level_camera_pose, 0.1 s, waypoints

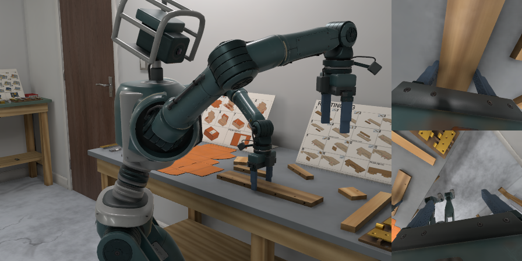R 334 205 1026, 0 100 -1, 7 -1 -100, 110. L 238 528 1511, 0 100 0, 72 0 70, 76. Base. Camera 542, 0 21 98, 100 1 0
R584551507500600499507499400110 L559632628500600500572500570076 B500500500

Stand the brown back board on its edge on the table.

R583552509500600500507500400070 L559629628500600500572500570066
